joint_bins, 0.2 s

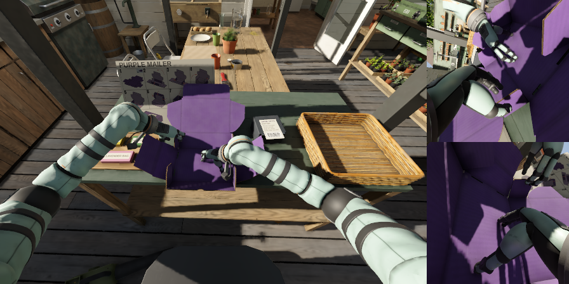R joints 43 26 -49 97 59 -71 28, 465 3 13, 3 2 -100, 60 80 3, 81, tips 13 -10 103, 18 88 104, 4 90 105. L joints 42 42 -29 95 95 -77 -40, 536 154 93, 39 0 -92, 1 100 0, 30, tips 13 -18 104, 18 -60 105, 4 -61 105. Torso joints 257. Base. Head 0 45. Camera 126 -1 578, 63 0 -78, 0 -100 0

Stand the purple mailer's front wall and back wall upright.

128 128 128 128 128 128 128 227 127 128 128 128 128 128 128 128 128 128 128 128 128 128 128 128 95 128 128 128 128 128 128 128 128 128 128 128 128 128 128 128
